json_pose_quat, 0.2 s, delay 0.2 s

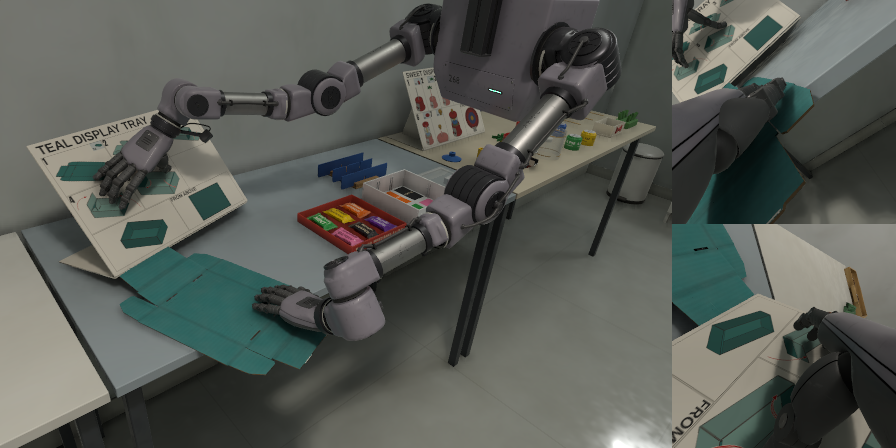R 780 -302 904, 17 -37 -91, 81 58 -9, 96, tips 16 -38 106, 29 132 105, 5 133 105, -19 133 102, -45 125 82. L 613 98 717, 8 -31 -95, -16 93 -32, 29, tips 56 -104 74, 30 -142 98, 5 -154 101, -20 -143 98, -44 -122 85. Base. Camera 997 718 1378, -52 -70 -49, -82 57 6
{"right": {"position": [0.780, -0.302, 0.904], "rotation": [0.163, 0.439, 0.874, -0.132], "gripper": 0.096, "thumb": [0.016, -0.038, 0.106], "index": [0.029, 0.132, 0.105], "middle": [0.005, 0.133, 0.105], "ring": [-0.019, 0.133, 0.102], "little": [-0.045, 0.125, 0.082]}, "left": {"position": [0.613, 0.098, 0.717], "rotation": [0.027, -0.087, 0.983, -0.158], "gripper": 0.029, "thumb": [0.056, -0.104, 0.074], "index": [0.030, -0.142, 0.098], "middle": [0.005, -0.154, 0.101], "ring": [-0.020, -0.143, 0.098], "little": [-0.044, -0.122, 0.085]}, "base": [0.000, 0.000, 0.000]}

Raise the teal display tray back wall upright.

{"right": {"position": [0.770, -0.292, 0.890], "rotation": [0.167, 0.432, 0.879, -0.113], "thumb": [0.013, -0.035, 0.109]}, "left": {"position": [0.600, 0.109, 0.693], "rotation": [0.010, -0.092, 0.990, -0.104], "gripper": 0.014, "index": [0.027, -0.121, 0.115], "middle": [0.005, -0.124, 0.123], "ring": [-0.019, -0.133, 0.107], "little": [-0.044, -0.122, 0.086]}}
